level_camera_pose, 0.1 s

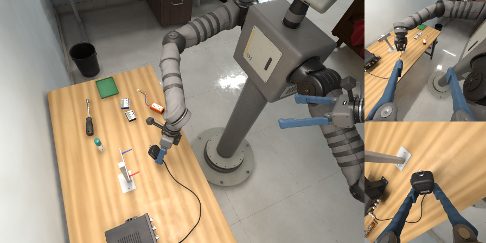R -40 888 367, -24 94 -23, 26 29 92, 41. L 374 552 389, -63 65 42, 62 11 78, 124. Camera 986, 5 85 52, 100 -6 0
R490722342476594477526529592041 L593638347437565542562511578124

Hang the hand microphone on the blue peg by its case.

R486720342464591478509527596031
